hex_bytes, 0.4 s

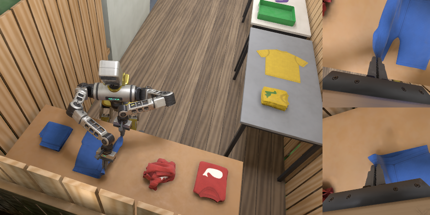R -242 1443 671, -12 91 -41, -96 0 28, 3. L -154 1416 902, -4 99 -16, -96 0 28, 3. Base. Camera 2322, 6 78 63, 100 -7 0

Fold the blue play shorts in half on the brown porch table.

8409B9772800800800FF0821A77738800800800FD3800800800
